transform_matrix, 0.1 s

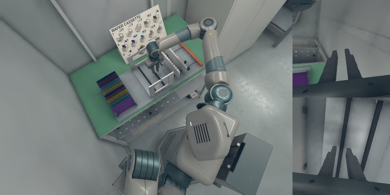R 526 -351 927, 1 -1 -100, 42 91 0, 26. L 248 286 1304, 24 37 -90, 6 92 39, 20. Base. Camera 147 148 1948, 29 -25 -92, -83 -54 -12
right matrix: -0.907 0.422 0.009 0.526 0.421 0.907 -0.007 -0.351 -0.012 -0.003 -1.000 0.927; gripper: 0.026
left matrix: -0.968 0.056 0.243 0.248 0.146 0.918 0.369 0.286 -0.203 0.393 -0.897 1.304; gripper: 0.020
base: 0.000 0.000 0.000

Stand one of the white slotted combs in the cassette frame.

right matrix: -0.907 0.422 0.007 0.514 0.422 0.907 -0.009 -0.376 -0.010 -0.005 -1.000 0.975
left matrix: -0.968 0.056 0.245 0.248 0.146 0.919 0.367 0.286 -0.204 0.391 -0.897 1.304
